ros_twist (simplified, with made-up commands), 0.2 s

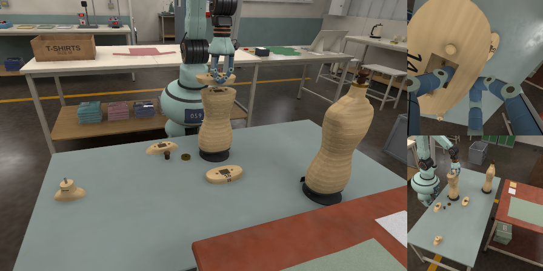R 335 -8 367, 10 -2 -99, 99 -2 10, 19, tips 0 -40 146, 5 4 145, -5 3 146. Base. Camera 1167 -352 635, -82 28 -49, 31 95 3

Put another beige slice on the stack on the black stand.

twist: {linear: {x: -0.012, y: 0.054, z: -0.056}, angular: {x: 0.04, y: -0.01, z: 0.11}}
gripper: {position: 0.026}
thumb: {thumb_x: 0.000, thumb_y: 0.000, thumb_z: 0.000}
index: {index_x: 0.000, index_y: 0.000, index_z: 0.000}
middle: {middle_x: 0.000, middle_y: 0.000, middle_z: 0.000}
cmd_vel: {linear: {x: 0.000, y: 0.000}, angular: {z: 0.00}}
